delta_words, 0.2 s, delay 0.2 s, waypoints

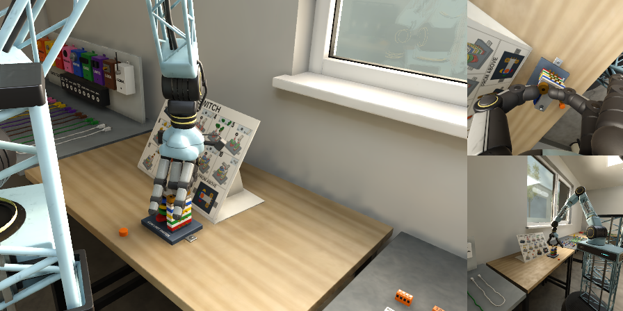R -106 519 884, 0 100 0, -28 0 -96, 14, tips 0 -22 158, 30 119 162, 0 15 159, -30 115 165. Camera 636, 1 43 90, 100 -3 0

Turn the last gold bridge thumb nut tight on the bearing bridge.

R left 1 down 1 away 1 cw 48 close 14t500505498i500493506m500492497r500500500
